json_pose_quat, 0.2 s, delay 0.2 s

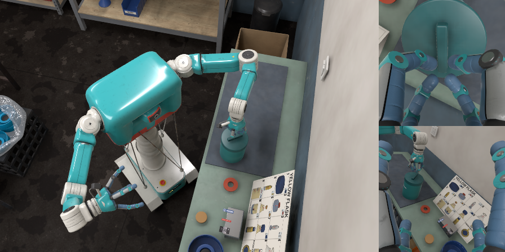R 484 -287 1337, 9 99 -10, 90 -12 -41, 126, tips 0 -73 123, 72 0 123, 0 72 123, -72 0 123. L 443 283 1009, 8 0 -100, -88 -47 -7, 20, tips 0 19 118, 17 0 117, 0 -15 117, -14 0 116. Base. Camera 930 -341 2495, -39 28 -88, 62 79 -2
{"right": {"position": [0.484, -0.287, 1.337], "rotation": [0.548, -0.641, -0.372, -0.388], "gripper": 0.126, "thumb": [0.000, -0.073, 0.123], "index": [0.072, 0.000, 0.123], "middle": [0.000, 0.072, 0.123], "ring": [-0.072, 0.000, 0.123]}, "left": {"position": [0.443, 0.283, 1.009], "rotation": [0.023, -0.856, 0.516, -0.035], "gripper": 0.020, "thumb": [0.000, 0.019, 0.118], "index": [0.017, 0.000, 0.117], "middle": [0.000, -0.015, 0.117], "ring": [-0.014, 0.000, 0.116]}, "base": [0.000, 0.000, 0.000]}

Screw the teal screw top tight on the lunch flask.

{"left": {"position": [0.443, 0.283, 1.033], "rotation": [0.087, -0.844, 0.509, -0.143], "gripper": 0.056, "thumb": [0.000, 0.035, 0.123], "index": [0.035, 0.000, 0.123], "middle": [0.000, -0.035, 0.123], "ring": [-0.035, 0.000, 0.123]}}
